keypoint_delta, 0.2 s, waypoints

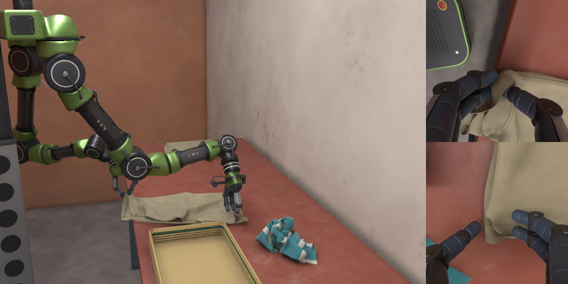R 73 689 1481, 1 100 1, -32 0 95, 38, tips 0 -28 145, 12 27 146, -12 27 146. L -349 695 1654, 19 98 -1, 91 -17 38, 0, tips 0 5 142, 12 -8 145, -12 -8 145. Base. Camera 1539, 0 28 96, 100 0 0

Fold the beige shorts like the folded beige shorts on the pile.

R507527500505500507486501488t500499500i500500500m500500500 L500500501504499501495501498t500487493i500512494m500514494 B500500500
